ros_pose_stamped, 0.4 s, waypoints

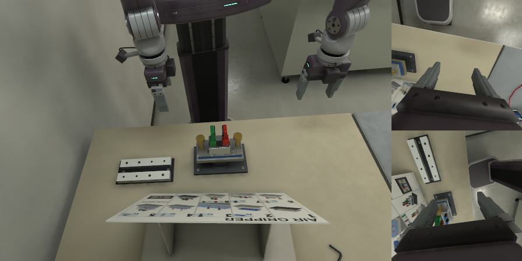R 344 -160 240, -1 0 -100, -99 11 1, 94. L 386 279 192, 1 0 -100, 12 99 0, 76. Base. Camera 837 -75 719, -59 -2 -81, 11 99 -10
right_pose: {position: {x: 0.3440, y: -0.1604, z: 0.2401}, orientation: {x: 0.667, y: -0.745, z: -0.001, w: 0.004}}
right_gripper: {position: 0.0940}
left_pose: {position: {x: 0.3858, y: 0.2793, z: 0.1924}, orientation: {x: 0.058, y: 0.998, z: 0.000, w: 0.003}}
left_gripper: {position: 0.0758}
base: {forward: 0.0000, left: 0.0000, turn_left: 0.000}

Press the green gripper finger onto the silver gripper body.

finished: true
